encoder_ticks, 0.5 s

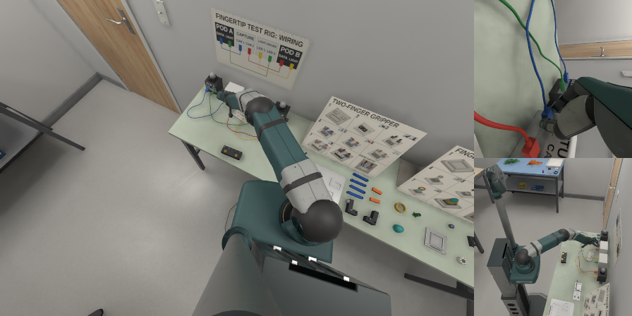R joints -37 84 53 -11 -57, 692 450 43, 65 -14 -75, 20 98 -1, 3, tips 19 37 124, 15 63 126, 7 45 62. Torso joints 788. Base. Camera -5 189 894, 35 10 -93, 27 -96 0
1628,3007,2655,1928,1404,3,19,37,124,15,63,126,7,45,62,788,0,0,2048

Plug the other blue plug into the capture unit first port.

1633,3010,2653,1927,1395,0,22,66,110,23,26,108,7,45,63,788,0,0,2050
